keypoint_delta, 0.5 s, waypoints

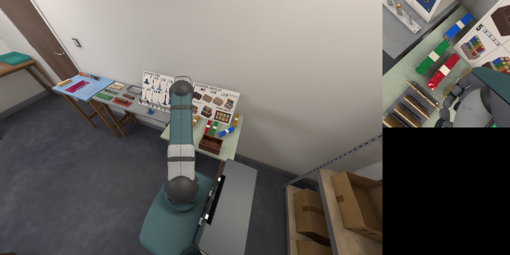R -70 694 723, -24 80 -56, 32 61 73, 0, tips 18 38 106, 19 57 108, 6 44 74. Base. Head -64 50. Camera 896, 0 77 64, 100 0 0

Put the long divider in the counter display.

R499534500502501500502501500t499499500i500500499m500500500 B500500500
